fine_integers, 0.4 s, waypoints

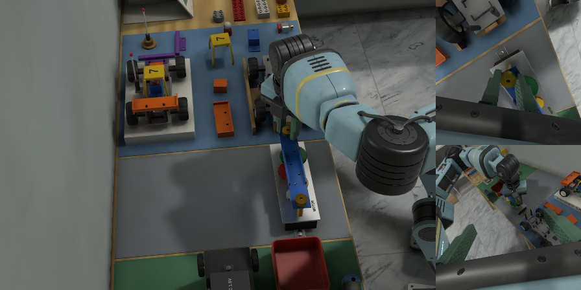R 409 -38 1157, 15 87 -48, 97 -22 -10, 110. L 485 256 873, 0 0 -100, -89 45 -1, 23. Base. Camera 373 1171 1887, 18 -63 -75, -97 -23 -5
40867,-3827,115693,-17787,-13397,-9600,11000,48545,25628,87272,-16501,26712,-77,2344,0,0,0

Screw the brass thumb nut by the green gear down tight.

40869,-3797,115699,-17789,-13398,-9596,11000,48674,25706,87381,-8898,30120,-26,1244,3,1,0
